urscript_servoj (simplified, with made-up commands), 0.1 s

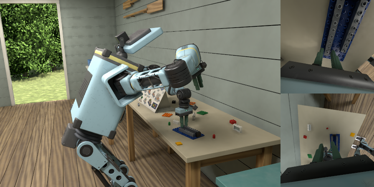R joints 143 63 -93 119 -85 92 -57, 474 -298 324, 31 0 -95, -88 -38 -29, 24. L joints 115 -10 -113 68 -84 69 1, 482 -105 31, 1 0 -100, -97 -25 -1, 24. Torso joints 401. Base. Camera -244 -1464 615, 30 93 -23, 95 -31 -4
right: servoj([2.4954, 1.1012, -1.6221, 2.0733, -1.4846, 1.5973, -0.9930])
right: rq_move(198)
left: servoj([2.0030, -0.1723, -1.9651, 1.1812, -1.4631, 1.1970, 0.0223])
left: rq_move(198)
set_torso([0.401])
set_base([0.000, 0.000, 0.0000])

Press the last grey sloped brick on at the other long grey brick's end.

right: servoj([2.4952, 1.1011, -1.6225, 2.0752, -1.4849, 1.5971, -0.9912])
left: servoj([2.0558, -0.1379, -1.9376, 1.2469, -1.4436, 1.2253, 0.0677])
set_base([0.000, 0.000, 0.0001])
